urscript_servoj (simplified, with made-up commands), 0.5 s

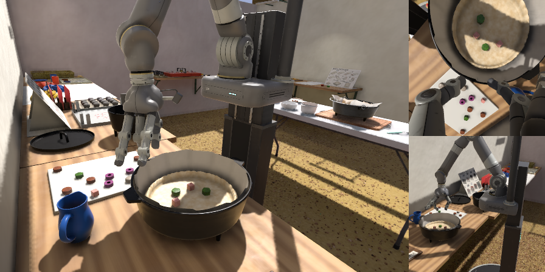R joints -3 27 3 122 -3 37 -46, 493 71 173, -3 9 -100, 80 59 2, 47, tips 0 -36 176, 30 125 157, 0 34 179, -30 120 162. Torso joints 836. Base. Camera 810 601 439, -66 -66 -35, -72 70 5
servoj([-0.0577, 0.4748, 0.0549, 2.1373, -0.0450, 0.6484, -0.8015])
rq_move(176)
set_thumb([0.000, -0.036, 0.176])
set_index([0.030, 0.125, 0.157])
set_middle([0.000, 0.034, 0.179])
set_ring([-0.030, 0.120, 0.162])
set_torso([0.836])
set_base([0.000, 0.000, 0.0000])

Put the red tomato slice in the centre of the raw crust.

servoj([0.0067, 0.4942, -0.0018, 2.1212, 0.0771, 0.6452, -0.6565])
set_middle([0.000, 0.034, 0.178])
set_ring([-0.030, 0.124, 0.157])
